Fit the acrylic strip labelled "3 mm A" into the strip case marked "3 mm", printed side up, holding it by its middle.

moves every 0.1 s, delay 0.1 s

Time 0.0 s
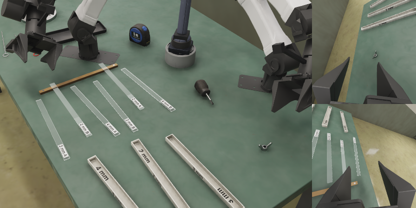C541 R419640451504547412429439465075 L574643408464558427455558568075

hold
R500499498499498503500
R499496495498495508500
R498494492496491514500
R497493489495487521500
R496492487494484526500
R495491485493482530500
R496491485492481531500
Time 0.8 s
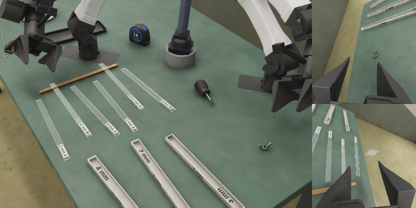C541 R420640449507546411438432460075 L574643408464558427455558568075

R498494486493481530500
R499496487493481529500
R500497487494481528500
R500498487494481527500
R500499487494480526500
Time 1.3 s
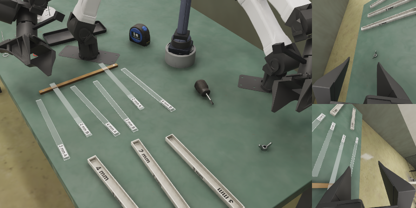C541 R420640445512544411466418455075 L574643408464558427455558568075

R500500487494480526500
R501501486494480526500
R501502486494481525500
R502503486495481525497
R501503486495481525500
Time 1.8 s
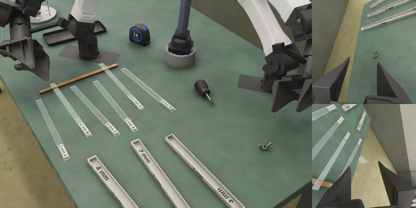C541 R422641441520544413494412454075 L574643408464558427455558568075

R500504487496481524497
R499504487496482524500
R499506488497482524500
R501507489497482523500
R502509490498482523496
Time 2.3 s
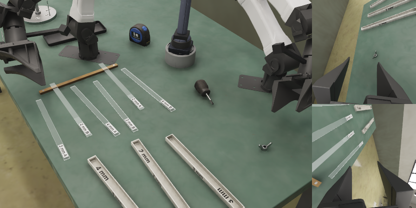C541 R423642437527545415525412461071 L574643408464558427455558568075

R502509489498482522500
R502510489498482522500
R501510489498481523500
R500510489497481523496
R500510489497481523500
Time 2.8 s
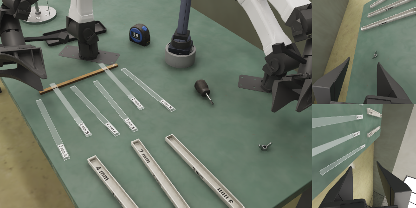C541 R425644433533549419548417470063 L574643408464558427455558568075

R500509489497482523500
R499509489497482523500
R499509489497482524496
R498509489497482524500
R498509489497481524500
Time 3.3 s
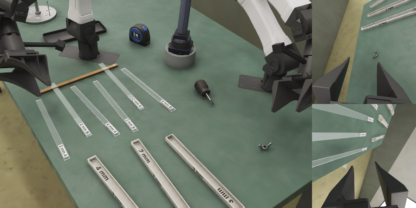C541 R426647430537553423569429484059 L574643408464558427455558568075

R498510490497481524500
R498511490497481524496
R498511491497481524500
R498511491497481524500
R497511490496482524500
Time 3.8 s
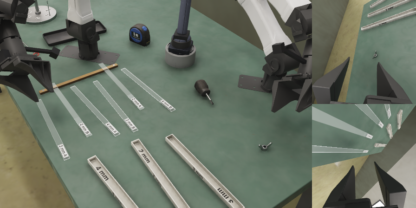C541 R427649426538558428585447502055 L574643408464558427455558568075

R497511489496482524496
R497512489496482524500
R497513490496481524500
R496513490496481525500
R496514490496481525497
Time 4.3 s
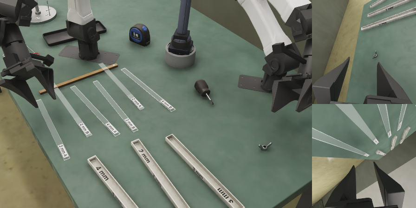C541 R427652423538563433592467521051 L574643408464558427455558568075

R497513491496482524500
R498512490496482523500
R498510489496483521500
R497507488495485520500
R496504487495487517500
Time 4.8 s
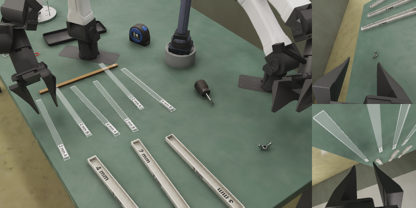C541 R429656422536569437591488540048 L574643408464558427455558568075

R495501486495490515497
R494499486495492512500
R494498487
R495497488496496507500
R495497490
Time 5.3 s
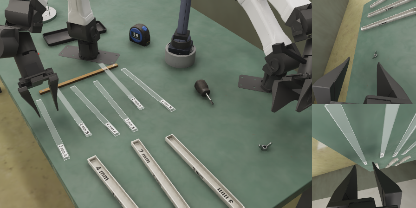C541 R429658420534572439587500549045 L574643408464558427455558568075

hold
hold
R496502487497501505496
R496508483497502507491
R500516484498502507500
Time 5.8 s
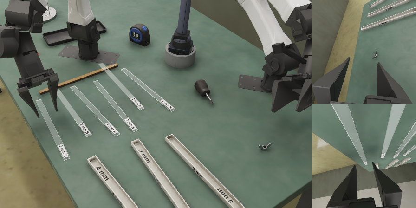C541 R428658420534572439587502550036 L574643408464558427455558568075

R503524488500501507495
R504527493
R504529499503501503500
R503527502
R502522502503502501500
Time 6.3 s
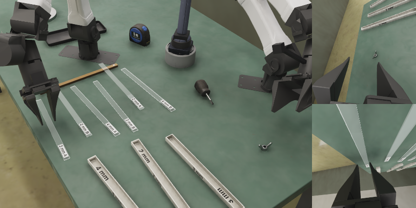C541 R430664417530573439586506550031 L574643408464558427455558568075

R501517502
R501514502502501500500
hold
R501512502502501500470
hold
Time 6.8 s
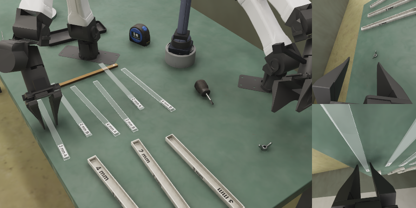C541 R430666417530574439587506549029 L574643408464558427455558568075

hold
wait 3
R502494501501501501500
R504477497499503501500
R514460488495504500500
R526446478491505499500
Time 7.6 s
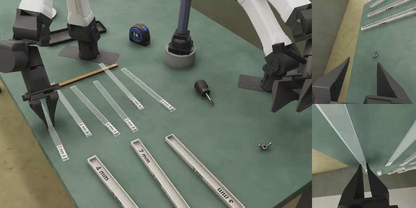C541 R430665416529574439587506549014 L574643408464558427455558568075

R541442467487505497500
R553447462486505495500
R564461464488504493500
R571474468491504493500
R575478469492503493500
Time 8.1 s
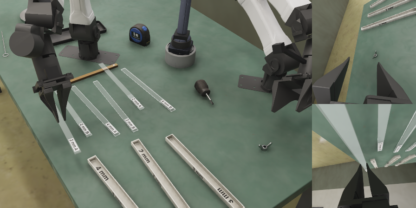C541 R446652409532567433587508548014 L574643408464558427455558568075

R576478468491503493500
R575481466492503494500
R573487467494503494500
R572492469496503495500
R572496470498502496500
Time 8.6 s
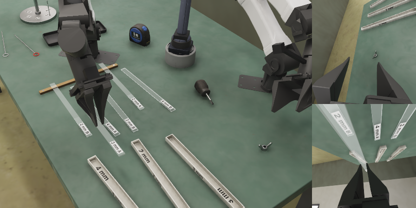C541 R474648401538561431586505551014 L574643408464558427455558568075

R572500472500502498500
R572504474502502499500
R571508476504501500500
R570511479505501501500
R570513480506501502500
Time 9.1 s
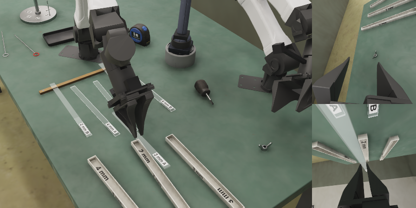C541 R499648393541560432584503554014 L574643408464558427455558568075

R570514480506500503500
R568513479505500502500
R562511479504500502500
R552511481502500501500
R541512484
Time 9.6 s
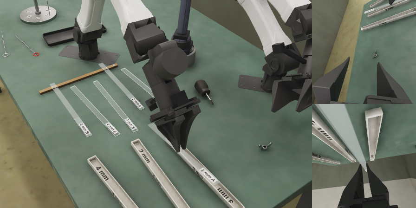C541 R523650384544561434583502556014 L574643408464558427455558568075

R528516490502501501500
R516517494
R506512497502501501500
R499505498501501501500
R497500498
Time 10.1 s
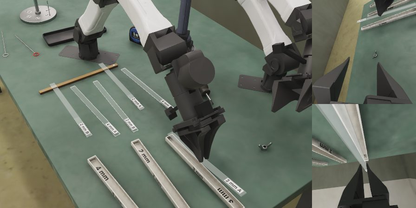C541 R530652382544561435582502557014 L574643408464558427455558568075

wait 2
R503504499501500498500
R506509500502500497500
R507511501
R507512500
R506512500502500497500
R505512499
hold
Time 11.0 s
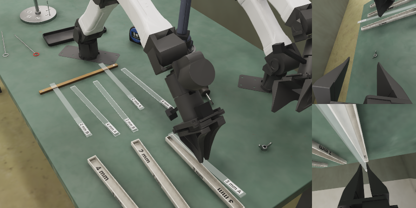C541 R530652382545561435583500556014 L574643408464558427455558568075

hold
R502506499501500499500
R500500500500500500500
R500498500
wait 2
R499512499502500501500
R498524499504500503500
R497532500505500504500
R497538502506500504500
R497539502506500504500
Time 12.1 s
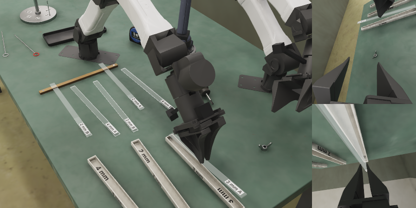C541 R530655382544563436583500556014 L574643408464558427455558568075

R497534503505500504500
R497525502
R498517501
R498510501501500501500
R499504500500500500500
R499502500
hold
hold
R499503500500500500510
R499503500500500500506
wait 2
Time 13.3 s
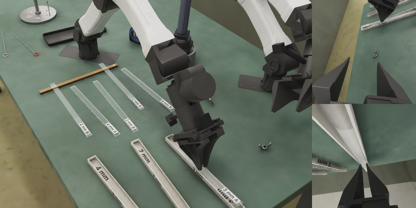C541 R530659382543565437583500556014 L574643408464558427455558568075

hold
hold
R499497501
R500487501
R499475502
R498460504
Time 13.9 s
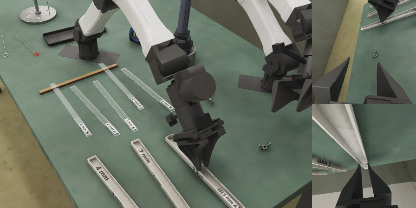C541 R530659382543565437583500556020 L574643408464558427455558568075

R494446508498500499519
R491431514496500497500
R486425521493500495524
R483428526492500494500
R480445529493500495518
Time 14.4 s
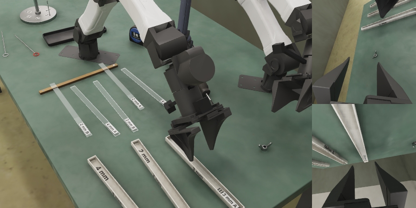C541 R528643386545562435583500556057 L574643408464558427455558568075

R481467527
R486484519497500498500
R492493512
hold
hold
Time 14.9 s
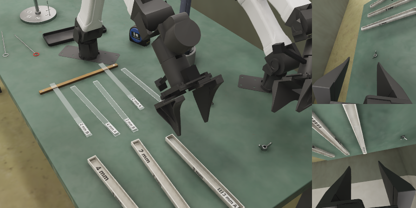C541 R522638393545561435583500556075 L574643408464558427455558568075

hold
hold
hold
hold
hold
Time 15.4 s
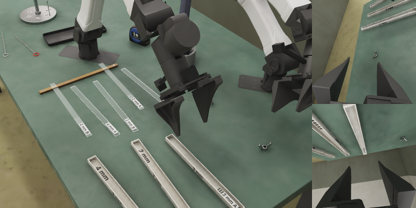C541 R523637393545560434583500556075 L574643408464558427455558568075

hold
hold
hold
hold
hold
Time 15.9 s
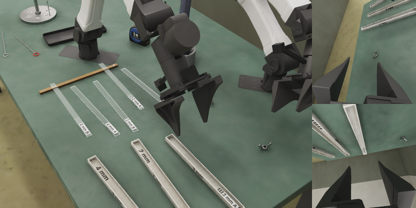C541 R523637393545560434583500556075 L574643408464558427455558568075

hold
hold
hold
hold
hold
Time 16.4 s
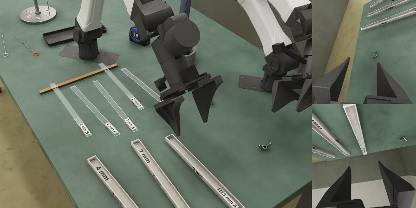C541 R523637393545560434583500556075 L574643408464558427455558568075

done
